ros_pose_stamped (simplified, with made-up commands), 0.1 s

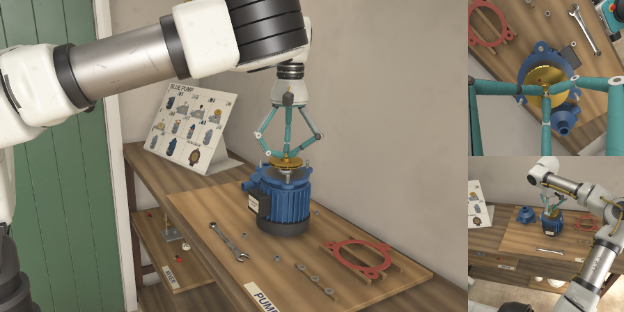R 629 -50 168, 0 0 -100, -43 90 0, 9, tips 0 -11 167, 10 5 167, -9 6 167. Camera 176 -742 460, 40 86 -31, 91 -42 1
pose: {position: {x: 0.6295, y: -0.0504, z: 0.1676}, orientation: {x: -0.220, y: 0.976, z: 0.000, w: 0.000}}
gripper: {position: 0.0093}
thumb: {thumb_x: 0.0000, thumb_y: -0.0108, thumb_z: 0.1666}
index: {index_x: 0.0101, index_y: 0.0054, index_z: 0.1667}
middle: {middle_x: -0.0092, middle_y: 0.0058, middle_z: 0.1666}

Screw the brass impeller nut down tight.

pose: {position: {x: 0.6289, y: -0.0501, z: 0.1674}, orientation: {x: 0.071, y: 0.997, z: 0.001, w: 0.000}}
gripper: {position: 0.0000}
thumb: {thumb_x: 0.0000, thumb_y: -0.0079, thumb_z: 0.1655}
index: {index_x: 0.0054, index_y: 0.0041, index_z: 0.1647}
middle: {middle_x: -0.0069, middle_y: 0.0034, middle_z: 0.1649}
